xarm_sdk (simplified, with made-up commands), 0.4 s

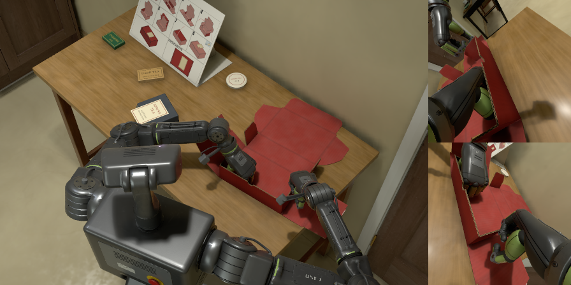R 425 -265 47, 8 7 -99, 83 55 11, 6, tips 16 17 107, 19 32 84, 6 43 74, -10 40 66, -22 39 60. L 422 -78 -3, 2 4 -100, 21 98 4, 4, tips 16 -19 106, 19 -31 83, 6 -44 74, -10 -40 66, -21 -39 60. Base. Camera -481 -414 1497, 54 26 -80, 41 -91 -1
right.set_servo_cartesian([424.7, -264.9, 47.2, 173.9, -0.7, 123.8])
right.set_gripper_position(50)
right.move_thumb(16.1, 17.1, 106.6)
right.move_index(18.9, 31.9, 83.8)
right.move_middle(5.8, 43.5, 74.1)
right.move_ring(-10.1, 40.3, 65.9)
right.move_little(-21.6, 39.0, 59.5)
left.set_servo_cartesian([422.3, -77.6, -3.4, 177.5, 0.5, 167.9])
left.set_gripper_position(34)
left.move_thumb(15.9, -18.7, 105.7)
left.move_index(19.4, -31.3, 82.9)
left.move_middle(5.9, -43.7, 73.9)
left.move_ring(-9.6, -39.8, 66.3)
left.move_little(-21.1, -39.1, 59.7)
base.move(0.0, 0.0, 0.0)

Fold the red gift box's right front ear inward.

right.set_servo_cartesian([427.5, -223.2, 47.9, 185.4, -0.4, 123.7])
right.set_gripper_position(32)
right.move_thumb(16.1, 16.9, 106.3)
right.move_index(19.9, 29.3, 77.7)
right.move_middle(5.8, 43.5, 74.2)
right.move_ring(-10.2, 40.4, 65.1)
right.move_little(-21.4, 39.0, 59.6)
left.set_servo_cartesian([419.8, -77.9, -20.1, 178.2, -0.3, 167.7])
left.set_gripper_position(44)
left.move_thumb(16.1, -17.4, 106.0)
left.move_index(19.3, -31.3, 83.4)
left.move_middle(5.9, -43.7, 73.2)
left.move_ring(-9.7, -39.8, 65.4)
left.move_little(-20.6, -38.6, 59.2)
